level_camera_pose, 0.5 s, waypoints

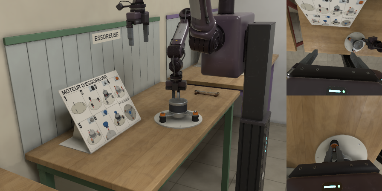R 167 552 1589, 0 100 0, 96 0 -27, 12. L -25 167 1297, 0 100 0, 52 0 85, 110. Base. Camera 619, -1 31 95, 100 3 0
R542638647500600500596500473012 L494542574500600500552500585110 B500500500

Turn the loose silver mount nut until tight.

R542638647500600500519500402000
